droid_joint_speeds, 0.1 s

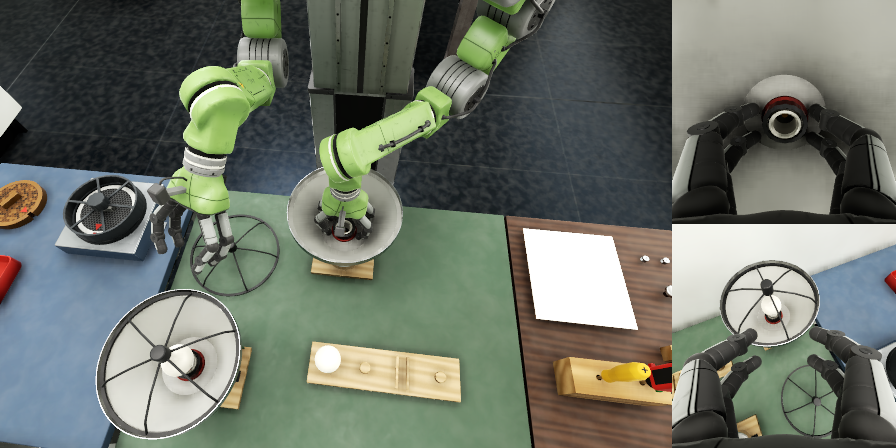R joints -4 -53 79 99 131 103 -101, 478 -245 340, 62 -25 -74, -38 -93 0, 57, tips 18 -37 146, 18 36 147, -18 36 147, -18 -36 147. L joints -42 -46 74 75 133 130 -98, 300 0 157, 0 0 -100, -5 -100 0, 54, tips 19 35 146, 18 -35 147, -18 -35 146, -18 36 146. Torso joints 815. Base. Camera 697 40 890, -48 -7 -88, -12 99 -2

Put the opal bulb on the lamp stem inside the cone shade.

[0.00, 0.00, 0.00, 0.00, 0.00, 0.00, 0.00, 0.54, 0.000, 0.000, 0.000, 0.000, 0.000, 0.000, 0.000, 0.000, 0.000, 0.000, 0.000, 0.000, 0.00, -0.13, 0.29, 0.01, -0.19, 0.28, -0.18, 0.57, -0.010, 0.003, 0.000, 0.000, 0.000, 0.000, 0.000, 0.000, 0.000, 0.000, 0.000, 0.000, 0.000, 0.000, 0.000, 0.00]
